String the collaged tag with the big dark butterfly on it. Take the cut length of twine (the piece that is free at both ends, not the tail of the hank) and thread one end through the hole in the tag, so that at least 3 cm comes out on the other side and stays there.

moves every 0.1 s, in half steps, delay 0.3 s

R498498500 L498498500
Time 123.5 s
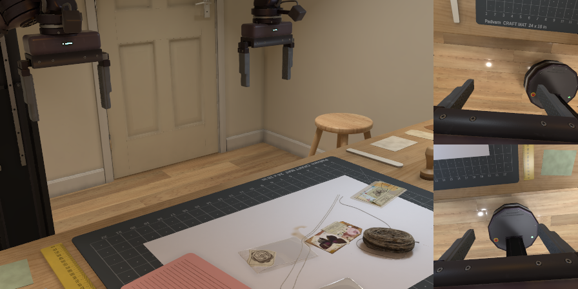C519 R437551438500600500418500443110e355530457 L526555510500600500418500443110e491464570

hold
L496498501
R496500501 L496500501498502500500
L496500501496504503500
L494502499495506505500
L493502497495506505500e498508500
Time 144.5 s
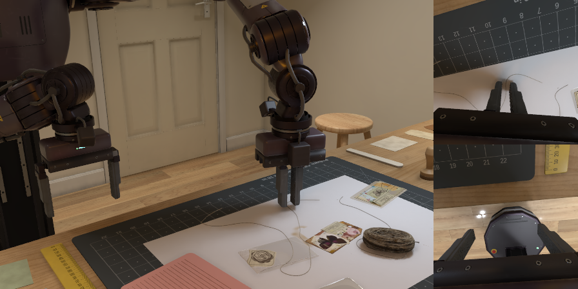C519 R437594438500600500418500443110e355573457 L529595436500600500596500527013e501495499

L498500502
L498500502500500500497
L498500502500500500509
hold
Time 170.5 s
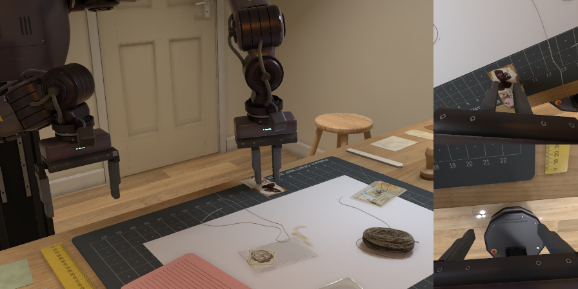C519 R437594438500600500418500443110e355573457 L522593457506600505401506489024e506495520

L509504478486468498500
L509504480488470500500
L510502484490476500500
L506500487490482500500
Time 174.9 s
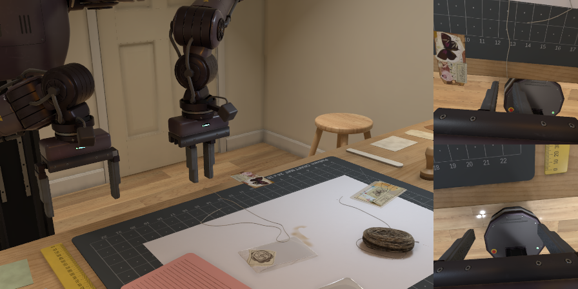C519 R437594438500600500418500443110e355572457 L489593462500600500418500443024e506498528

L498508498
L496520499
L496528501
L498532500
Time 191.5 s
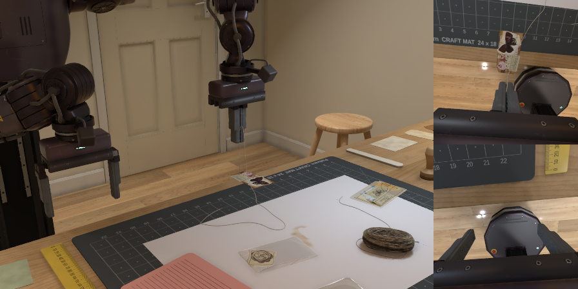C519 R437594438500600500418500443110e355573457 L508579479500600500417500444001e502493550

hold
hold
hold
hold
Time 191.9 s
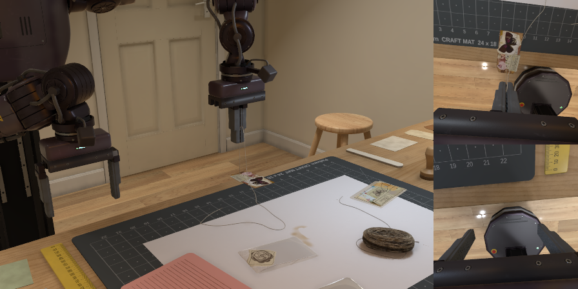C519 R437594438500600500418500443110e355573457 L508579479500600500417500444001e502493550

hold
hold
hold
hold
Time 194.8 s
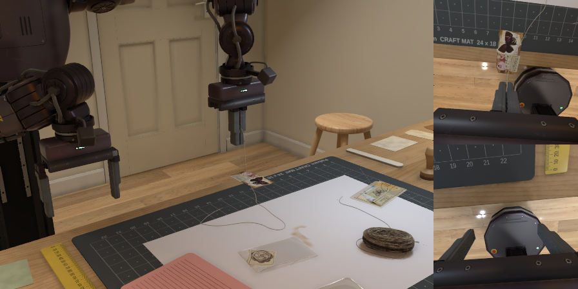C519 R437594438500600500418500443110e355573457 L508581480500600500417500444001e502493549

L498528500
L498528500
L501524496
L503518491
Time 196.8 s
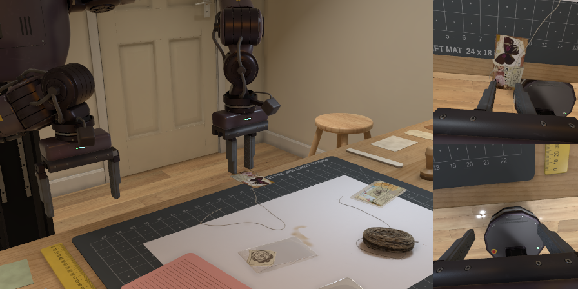C519 R437594438500600500418500443110e355573457 L510595477500600500417500444032e504494543

L500462498
L500458498
L498456498
L498452498
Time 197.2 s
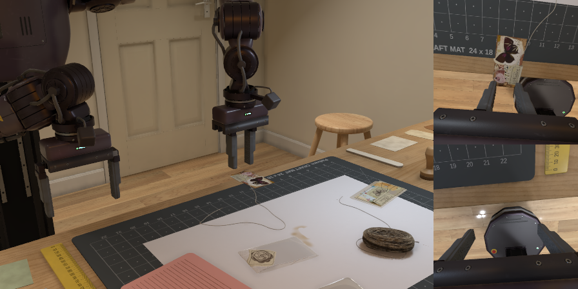C519 R437594438500600500418500443110e355573457 L510591477500600500417500444032e504494544

L498450500
L498454500
L498462500
L498476500
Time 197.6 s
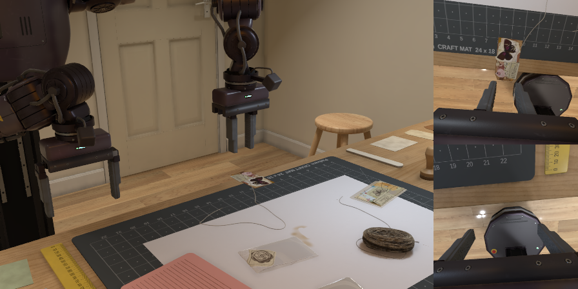C519 R437594438500600500418500443110e355573457 L510580476500600500417500443032e503492547

hold
hold
hold
hold
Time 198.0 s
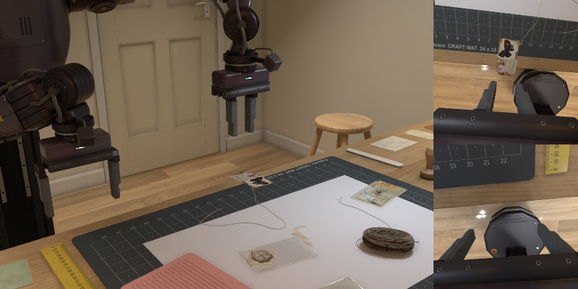C519 R437594438500600500418500443110e355573457 L510573476500600500417500444032e502491547

hold
hold
hold
hold
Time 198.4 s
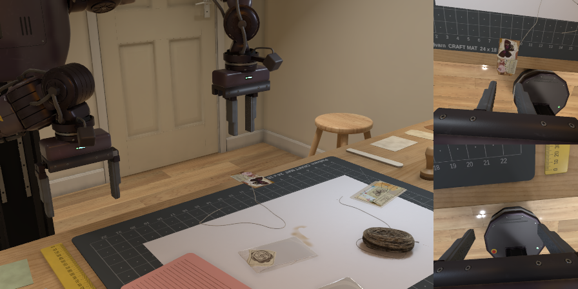C519 R437594438500600500418500443110e355573457 L510574476500600500417500444032e503491547

hold
hold
hold
hold
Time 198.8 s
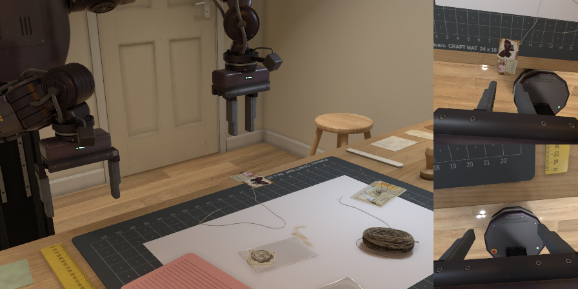C519 R437594438500600500418500443110e355573457 L510574476500600500417500444032e502491547

hold
hold
hold
hold
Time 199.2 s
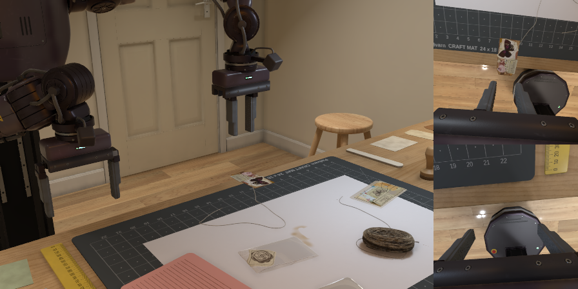C519 R437594438500600500418500443110e355573457 L510574476500600500417500444032e502491547

hold
hold
hold
hold
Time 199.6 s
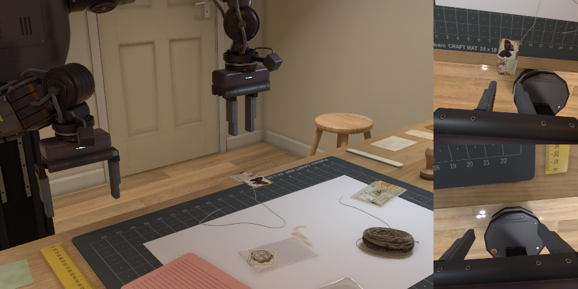C519 R437594438500600500418500443110e355573457 L510574476500600500417500444032e502491547

hold
hold
hold
hold
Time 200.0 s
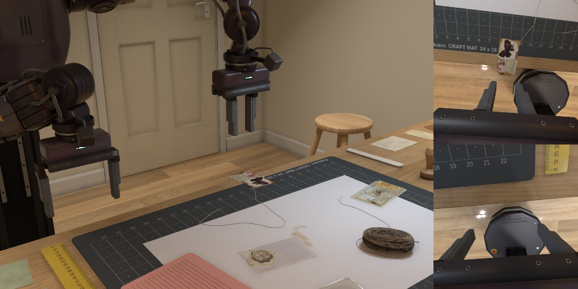C519 R437594438500600500418500443110e355573457 L510574476500600500417500444032e502491547

hold
hold
hold
hold
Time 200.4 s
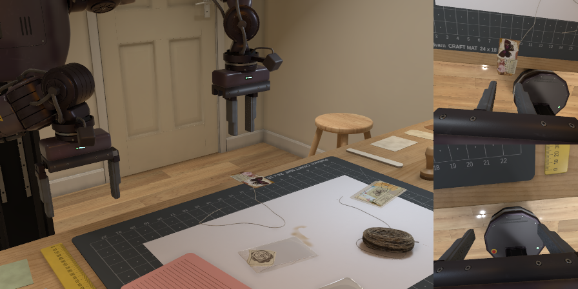C519 R437594438500600500418500443110e355573457 L510574476500600500417500444032e502491547

hold
hold
hold
hold
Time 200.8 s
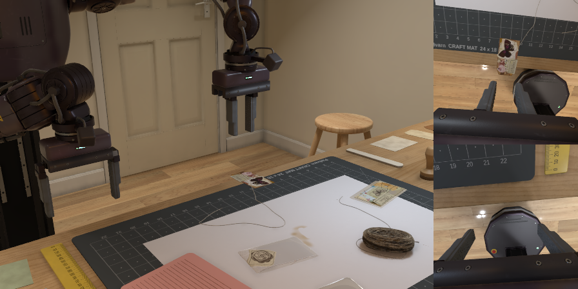C519 R437594438500600500418500443110e355573457 L510574476500600500417500444032e502491547

hold
hold
hold
hold
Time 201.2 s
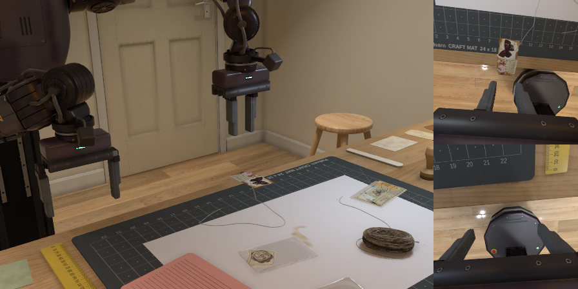C519 R437594438500600500418500443110e355573457 L510574476500600500417500444032e502491547

hold
hold
hold
hold
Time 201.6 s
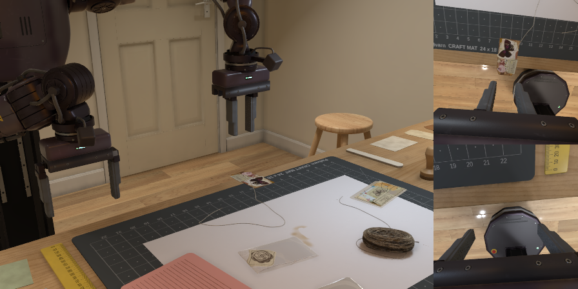C519 R437594438500600500418500443110e355573457 L510574476500600500417500444032e502491547

hold
hold
hold
hold
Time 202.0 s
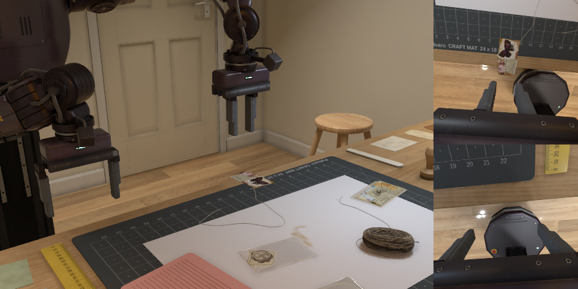C519 R437594438500600500418500443110e355573457 L510574476500600500417500444032e502491547

hold
hold
hold
hold
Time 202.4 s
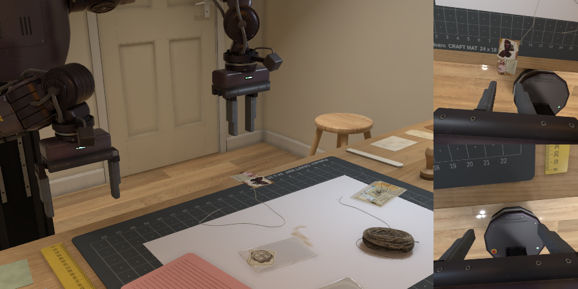C519 R437594438500600500418500443110e355573457 L510574476500600500417500444032e502491547

hold
hold
hold
hold
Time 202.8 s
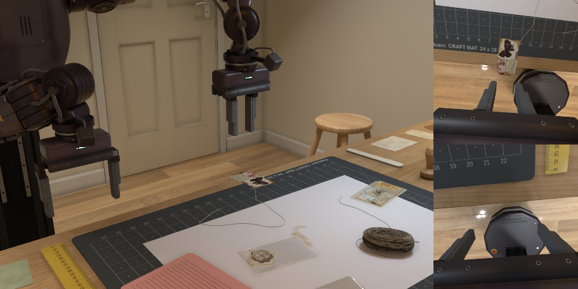C519 R437594438500600500418500443110e355573457 L510574476500600500417500444032e502491547

hold
hold
hold
hold
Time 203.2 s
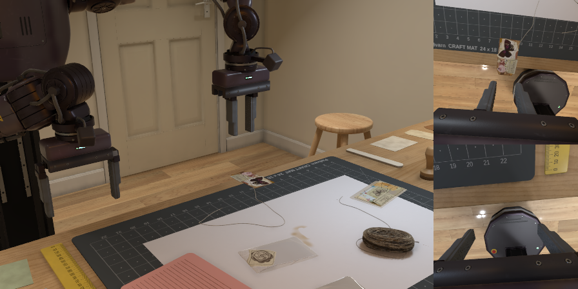C519 R437594438500600500418500443110e355573457 L510574476500600500417500444032e502491547

hold
hold
hold
hold
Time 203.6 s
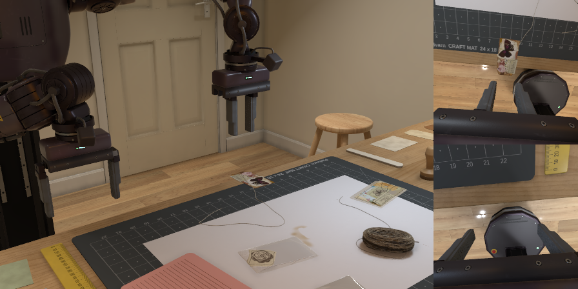C519 R437594438500600500418500443110e355573457 L510574476500600500417500444032e502491547

hold
hold
hold
hold
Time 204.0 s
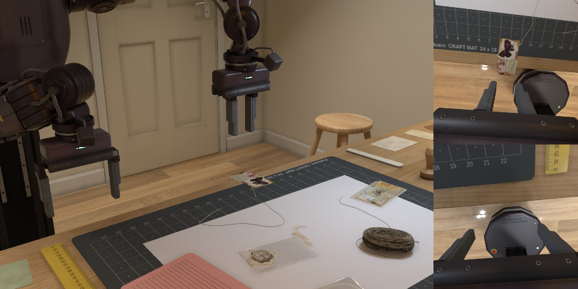C519 R437594438500600500418500443110e355573457 L510574476500600500417500444032e502491547

hold
hold
hold
hold
